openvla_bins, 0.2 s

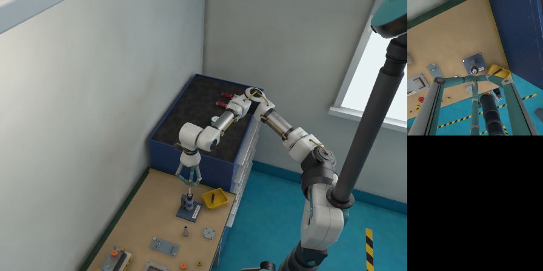R -60 207 1412, -4 73 69, 95 -18 25, 6, tips 0 -10 199, 8 4 199, -9 5 199. Camera 1340, 4 -73 -69

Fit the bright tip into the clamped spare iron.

128 132 131 128 128 128 0 128 128 128 128 128 128 128 128 128
